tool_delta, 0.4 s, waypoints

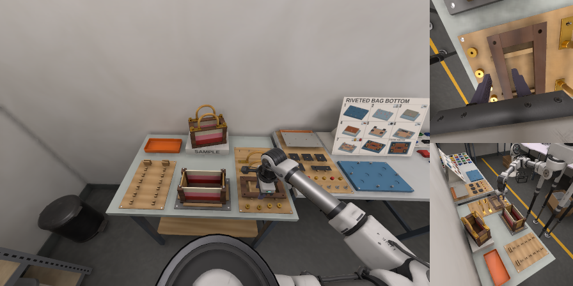R 197 615 323, 0 100 0, 3 0 100, 42. Base. Camera 663, 0 70 72, 100 0 0

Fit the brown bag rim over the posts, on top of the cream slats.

R499501529500500500500 B500500500
